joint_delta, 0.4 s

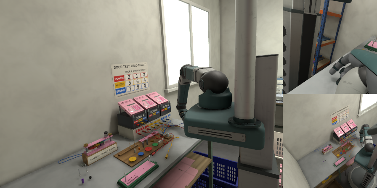R joints 53 77 76 83 -142, 250 -303 21, -53 8 -85, -12 98 17, 46, tips 15 5 123, 15 89 124, 6 44 74. Torso joints 721. Camera -76 733 527, 58 -79 -18, -81 -57 -10

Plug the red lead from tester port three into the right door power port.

R501484507509499483t501511484i501485484m500500499
